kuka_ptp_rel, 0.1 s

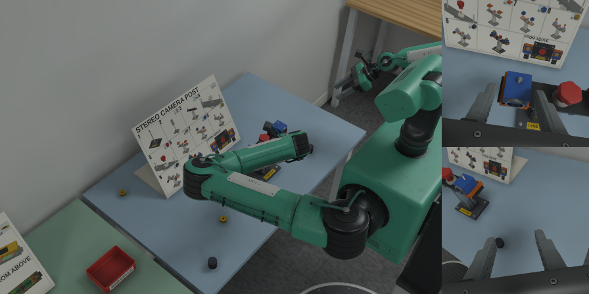R joints 31 106 -55 122 -53 20 -47, 472 -446 258, 59 46 -67, 61 -79 0, 54. L joints 83 13 -106 117 -151 94 110, 541 -33 207, 76 1 -65, 1 -100 0, 54. Torso joints 718. Base. Camera -154 943 1444, 46 -53 -71, -75 -66 0

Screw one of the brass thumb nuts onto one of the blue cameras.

R: PTP_REL {A1 0.03, A2 -0.01, A3 -0.03, A4 -0.03, A5 0.04, A6 0.02, A7 -0.05}
L: PTP_REL {A1 -0.01, A2 2.54, A3 1.51, A4 1.42, A5 2.65, A6 -0.64, A7 -0.64}
L: GRIP(43.7)
